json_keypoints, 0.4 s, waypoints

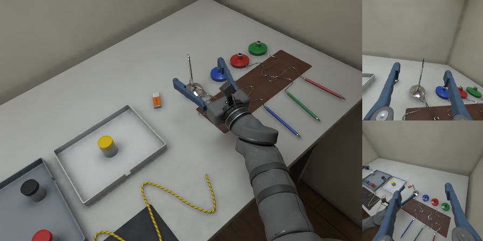R 431 -447 387, 87 0 -50, 0 -100 0, 124. L 634 -304 119, 71 -70 4, -70 -71 2, 124. Camera 461 222 618, 27 -56 -78, -95 -30 -11
{"right": {"points": [326.9, -447.1, 446.2, 431.1, -375.1, 386.6, 431.0, -519.1, 386.5]}, "left": {"points": [548.5, -219.9, 114.1, 582.9, -355.4, 120.6, 684.4, -253.3, 117.4]}}

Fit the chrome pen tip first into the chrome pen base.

{"right": {"points": [327.0, -446.8, 446.2, 431.3, -375.0, 386.6, 430.9, -519.0, 386.6]}, "left": {"points": [529.0, -199.0, 142.6, 562.2, -334.7, 149.8, 664.6, -233.5, 147.5]}}
